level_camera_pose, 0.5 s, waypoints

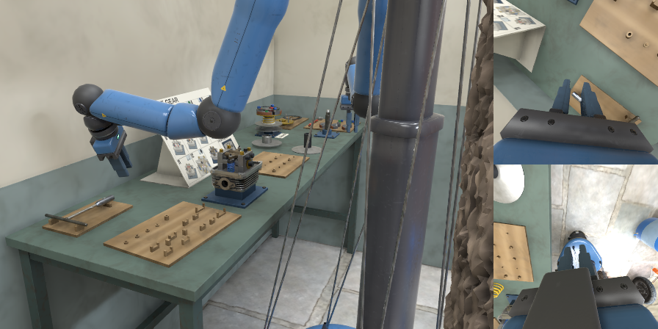R 387 349 1561, 0 100 0, 99 0 -13, 16. L -332 354 1111, 18 89 42, -5 43 -90, 24. Base. Camera 484, 0 30 95, 100 0 0
R597587640500600500599500487016 L417589528518589542495543410024 B500500500

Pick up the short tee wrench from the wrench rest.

R597587640500600500599500487015 L403593522521586546564524427024
